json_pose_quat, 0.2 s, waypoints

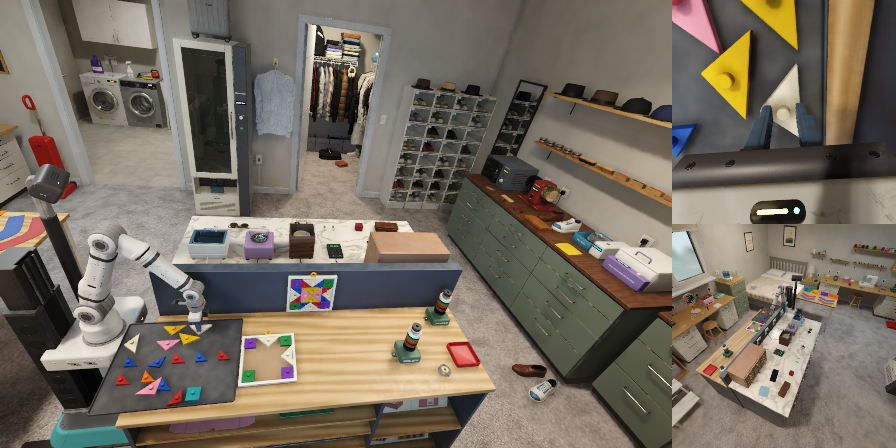R 481 -47 32, 1 0 -100, 3 100 0, 26. Base. Camera 801 -1061 1255, 20 83 -53, 98 -16 13
{"arm": {"position": [0.481, -0.047, 0.032], "rotation": [0.004, 0.014, 1.000, -0.001], "gripper": 0.026}, "base": [0.000, 0.000, 0.000]}

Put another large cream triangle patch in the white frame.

{"arm": {"gripper": 0.000}}
